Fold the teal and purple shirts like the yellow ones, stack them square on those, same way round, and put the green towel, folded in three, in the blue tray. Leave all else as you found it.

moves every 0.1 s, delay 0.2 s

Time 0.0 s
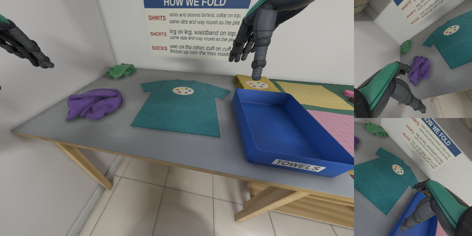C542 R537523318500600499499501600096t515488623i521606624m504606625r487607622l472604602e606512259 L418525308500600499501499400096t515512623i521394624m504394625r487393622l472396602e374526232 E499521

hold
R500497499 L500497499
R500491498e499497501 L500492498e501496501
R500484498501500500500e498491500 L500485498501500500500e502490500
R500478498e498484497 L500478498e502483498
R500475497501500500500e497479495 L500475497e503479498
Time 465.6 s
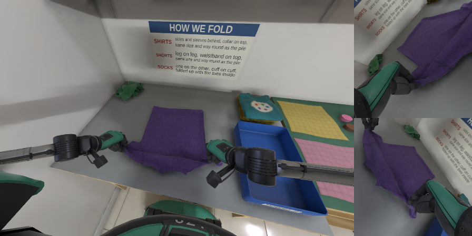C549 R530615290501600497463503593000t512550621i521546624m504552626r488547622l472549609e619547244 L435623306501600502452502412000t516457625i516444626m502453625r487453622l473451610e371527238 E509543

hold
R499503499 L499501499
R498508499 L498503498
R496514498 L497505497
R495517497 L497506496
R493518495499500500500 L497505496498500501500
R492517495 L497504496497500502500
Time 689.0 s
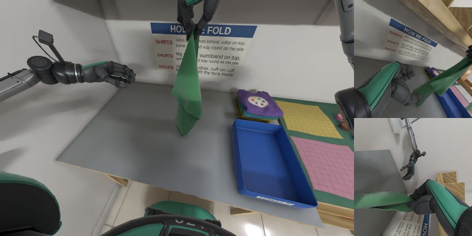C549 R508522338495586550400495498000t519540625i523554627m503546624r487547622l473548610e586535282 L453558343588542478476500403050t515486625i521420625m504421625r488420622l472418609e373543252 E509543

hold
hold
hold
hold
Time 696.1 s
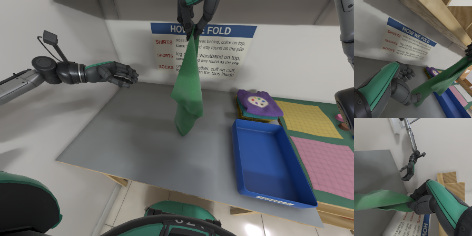C549 R508522338495586550400495498000t519540625i523554627m503546624r487547622l473548610e586535282 L457558343588541476474500403044t515481624i521423625m504422625r488424622l472422609e375547254 E509543

L533504498499503498500t500498500i500501500m500500501
L532503498500504498500t500491499i500505500m500503500
L532504497500504498500t499507501i500498500m500501500
L532505496500503499500m500501500
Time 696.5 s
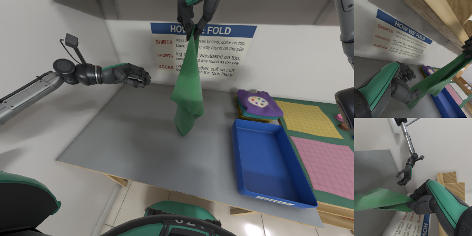C549 R508522338495586550400495498000t519540625i523554627m503546624r487547622l473548610e586535282 L470560342588539471469500405036t516476624i521426625m504424625r488424622l472422609e379555260 E509543

L531506495500502499500
L530507493
L529509492500501500500
L529511490
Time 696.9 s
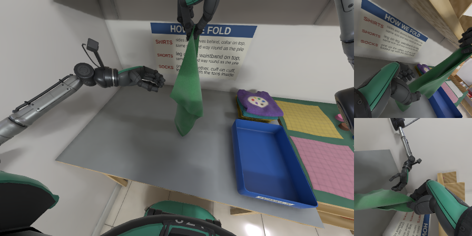C549 R508522338495586550400495498000t519540625i523554627m503546624r487547622l473548610e586535282 L483562340587537468466500406041t515481624i521425625m504425625r488424622l472422609e384561265 E509543

L527511490
L523509491
L516507493500500500500
L509504496
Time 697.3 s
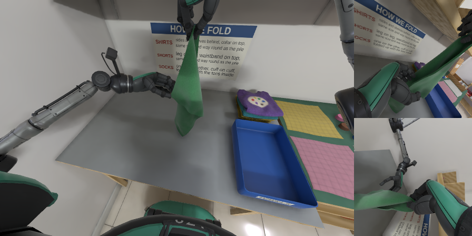C549 R508522338495586550400495498000t519540625i523554627m503546624r487547622l473548610e586535282 L494567336587538467465500406041t515481624i521425625m504425625r488424622l472422609e387564268 E509543

hold
hold
hold
hold
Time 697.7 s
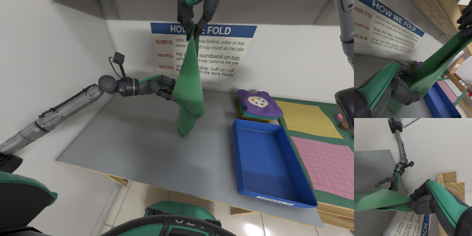C549 R508522338495586550400495498000t519540625i523554627m503546624r487547622l473548610e586535282 L496568336587538467465500406041t515481624i521425625m504425625r488424622l472422609e388565268 E509543

L500499500
hold
hold
hold
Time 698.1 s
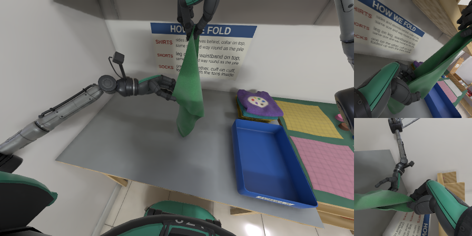C549 R508522338495586550400495498000t519540625i523554627m503546624r487547622l473548610e586535282 L496568336587538467465500406041t515481624i521425625m504425625r488424622l472422609e388565268 E509543

hold
hold
hold
hold
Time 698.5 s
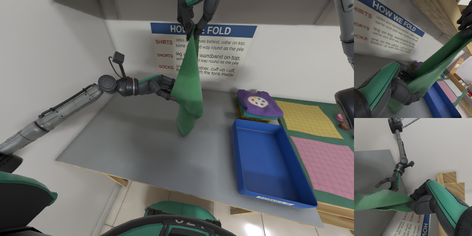C549 R508522338495586550400495498000t519540625i523554627m503546624r487547622l473548610e586535282 L496568336587538467465500406041t515481624i521425625m504425625r488424622l472422609e388565268 E509543

hold
hold
hold
hold
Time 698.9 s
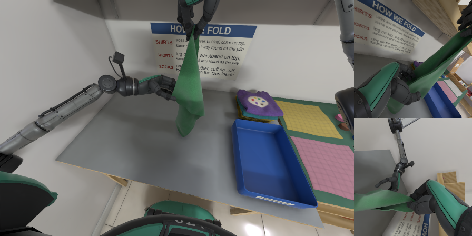C549 R508522338495586550400495498000t519540625i523554627m503546624r487547622l473548610e586535282 L496568336587538467465500406041t515481624i521425625m504425625r488424622l472422609e388565268 E509543

hold
hold
hold
hold
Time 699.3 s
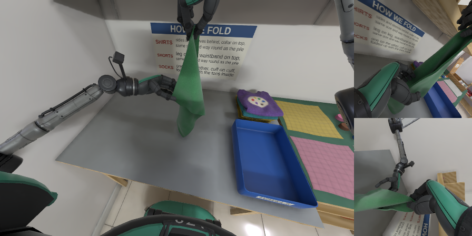C549 R508522338495586550400495498000t519540625i523554627m503546624r487547622l473548610e586535282 L496568336587538467465500406041t515481624i521425625m504425625r488424622l472422609e388565268 E509543

hold
hold
hold
hold
